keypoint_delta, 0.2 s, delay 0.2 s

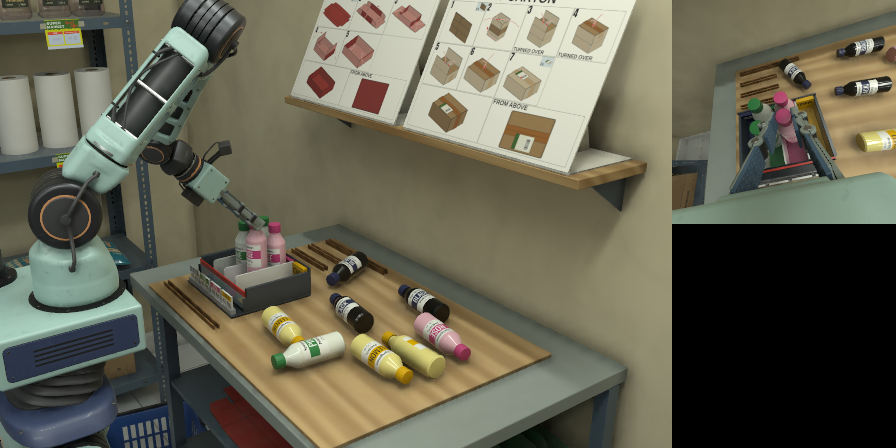R -189 539 1513, 58 71 39, 56 -1 -83, 25. Base. Camera 726, 0 34 94, 100 1 0

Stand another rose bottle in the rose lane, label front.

R500519500514501479486501520 B500500500
